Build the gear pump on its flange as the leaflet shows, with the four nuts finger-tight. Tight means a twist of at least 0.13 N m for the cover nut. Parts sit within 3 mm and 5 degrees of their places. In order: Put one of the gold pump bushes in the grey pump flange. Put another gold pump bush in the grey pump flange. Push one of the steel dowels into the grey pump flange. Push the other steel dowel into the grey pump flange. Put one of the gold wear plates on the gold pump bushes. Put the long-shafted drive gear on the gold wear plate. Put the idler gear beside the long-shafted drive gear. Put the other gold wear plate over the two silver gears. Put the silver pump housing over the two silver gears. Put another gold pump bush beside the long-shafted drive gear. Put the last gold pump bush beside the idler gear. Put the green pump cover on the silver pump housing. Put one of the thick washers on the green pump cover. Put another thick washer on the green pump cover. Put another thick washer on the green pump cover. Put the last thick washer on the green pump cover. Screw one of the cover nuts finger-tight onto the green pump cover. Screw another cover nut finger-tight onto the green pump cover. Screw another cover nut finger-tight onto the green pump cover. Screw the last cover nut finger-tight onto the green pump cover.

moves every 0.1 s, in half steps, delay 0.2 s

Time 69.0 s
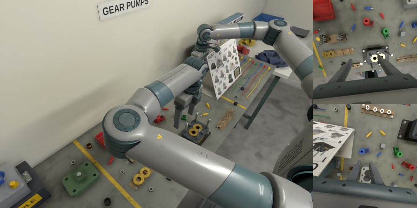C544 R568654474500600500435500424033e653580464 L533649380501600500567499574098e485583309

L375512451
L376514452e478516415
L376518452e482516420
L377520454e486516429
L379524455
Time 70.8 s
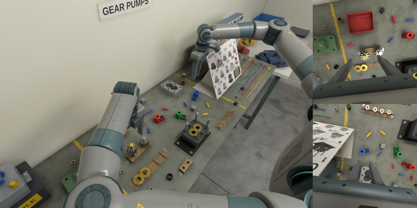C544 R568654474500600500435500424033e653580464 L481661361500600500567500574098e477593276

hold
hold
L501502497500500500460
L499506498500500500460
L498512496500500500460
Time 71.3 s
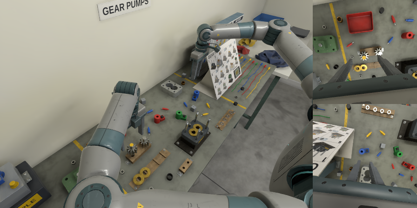C544 R568654474500600500435500424033e653580464 L481661361500600500567500574078e477593276

L498518496
L498530496
L498542496
L500544496
L501536497
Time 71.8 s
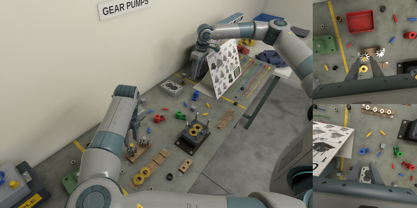C544 R568654474500600500435500424033e653580464 L481666361500600500567500574038e477596276

L501522497
hold
hold
hold
L502498499500500500462
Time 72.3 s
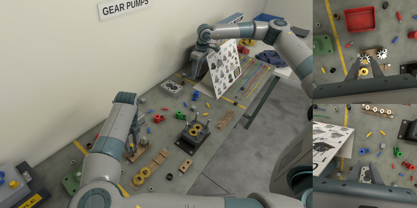C544 R568654474500600500435500424033e653580464 L481671361500600500567500574038e477598276

hold
hold
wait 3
L501478497e501484502
L501454497
L504422498
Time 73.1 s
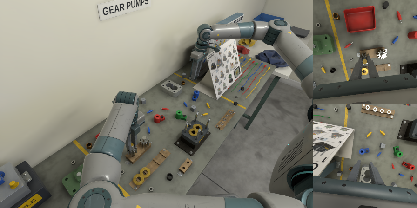C544 R568654474500600500435500424033e653580464 L481671361500600500567500574019e477598276

L509400500
L528388507
L549386515
L575394522e508444536
L595408528e511444546
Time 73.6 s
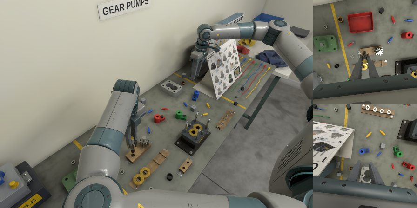C544 R568654474500600500435500424033e653580464 L483654361500600500567500574019e478588277

L608422533
L616436536
L622446538
L624452539
L626460538
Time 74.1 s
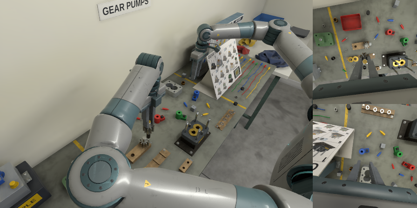C544 R568654474500600500435500424033e653580464 L504636368500600500567500574019e481577289

L626464538502498499500e533462584
L628472537e537466589
L629478539e543466592
L629486539
L624498539
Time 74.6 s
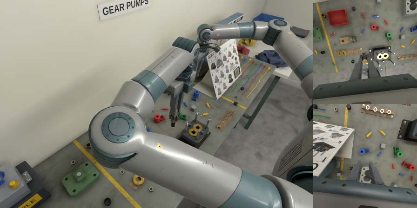C544 R568654474500600500435500424033e653580464 L531629377500600500567500575019e488569307

L603526531
L574556521
L542582509
L516594501
L503588496
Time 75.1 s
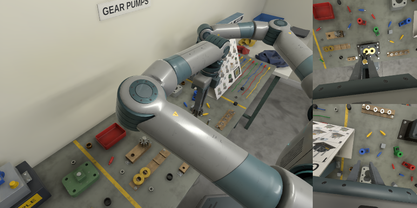C544 R568654474500600500435500424033e653580464 L554637385500600500567500575019e495570324

L500572496
L503542496
hold
hold
hold
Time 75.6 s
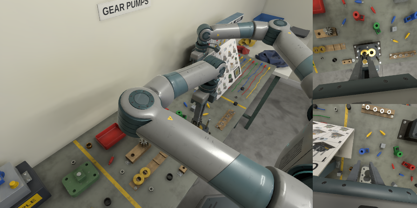C544 R568654474500600500435500424033e653580464 L555651385500600500567500575019e494579326

hold
hold
L498496496
L497496495
hold
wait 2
